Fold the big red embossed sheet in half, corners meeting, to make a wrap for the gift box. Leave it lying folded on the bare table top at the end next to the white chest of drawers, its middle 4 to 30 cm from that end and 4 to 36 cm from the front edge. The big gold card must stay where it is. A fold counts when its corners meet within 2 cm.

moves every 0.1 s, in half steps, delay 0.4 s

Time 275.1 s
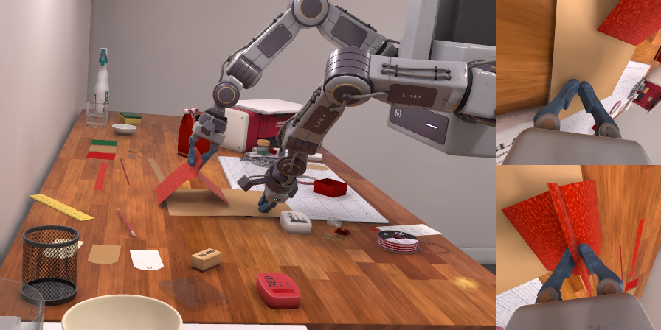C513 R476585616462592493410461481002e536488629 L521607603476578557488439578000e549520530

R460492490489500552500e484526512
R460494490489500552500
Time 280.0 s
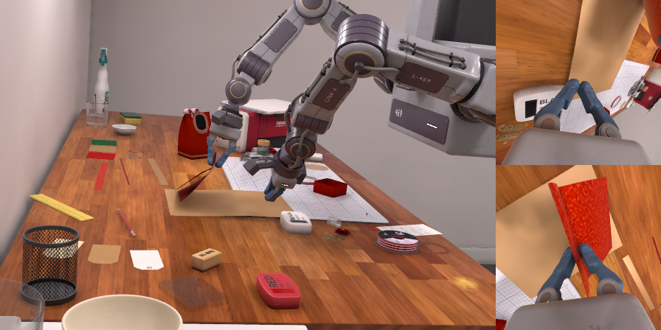C513 R489584617480594471402482510002e539486645 L523594583476583551487445583000e551503516

R555474407472522468500 L514472346476500496500
R571496385474520464500 L514472346476500496500
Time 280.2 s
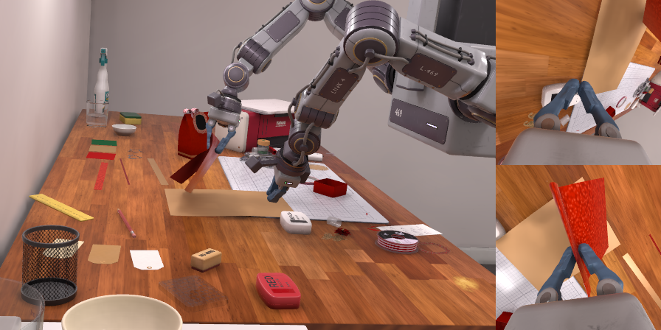C513 R488575616483591463402490519002e542483649 L524591571476586546487451586000e554498510

R579506375476518462500 L514472344476500496500e563456437
R583510373476518462500 L514470346476500496500e565460441
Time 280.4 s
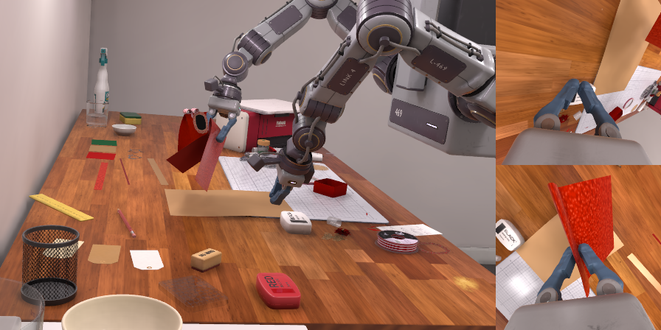C513 R490570612487589456404499527002e544482652 L525589559477589540486456589000e557493504

R583510373476518462500 L514470346476498496500e565464447
R583510373476518462500 L514470346474498494500e562466455
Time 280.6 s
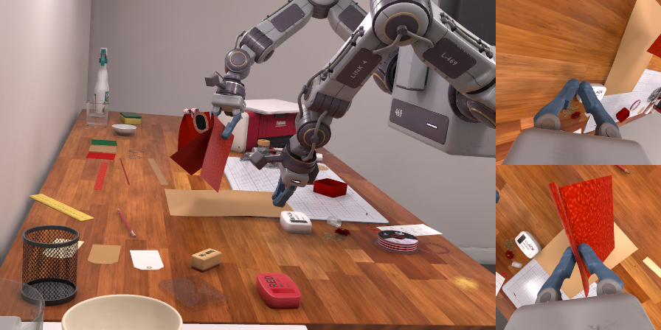C513 R495569604492587451406509532002e544482652 L526587547478591534486462591000e562489498

R583510373476518462500 L514472344474498494500e560470463
R583508371476518462500 L514470344476500496500e556474469
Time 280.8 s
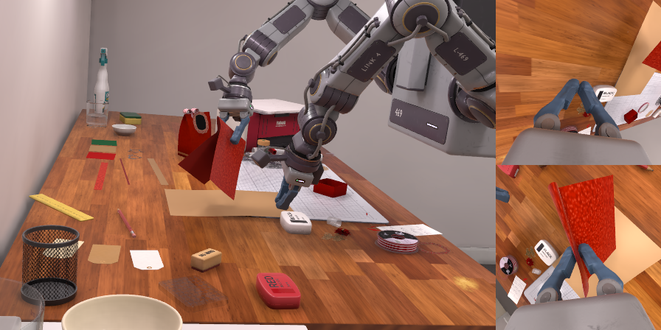C513 R501570594498584446409521536002e542484651 L526585535478593529486468594000e567486493

R583508371476518462500 L514470344476500496500e554476475
R583508371476518462500 L516470346476500496500
